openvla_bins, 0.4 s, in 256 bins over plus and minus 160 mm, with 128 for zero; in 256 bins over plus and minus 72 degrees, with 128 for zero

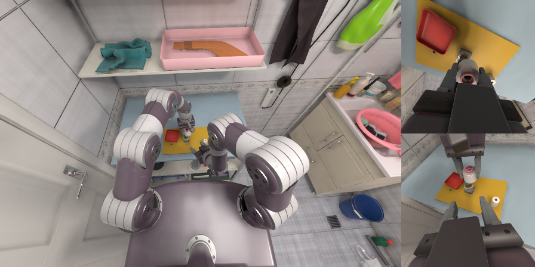R -21 75 837, -46 -33 82, 84 -46 29, 54. L -84 -15 932, 0 53 85, 96 -24 15, 48. Base. Camera 1715, 0 -53 -85

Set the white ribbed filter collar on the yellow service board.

128 128 128 128 128 128 146 175 115 142 128 166 188 104 128 128 128
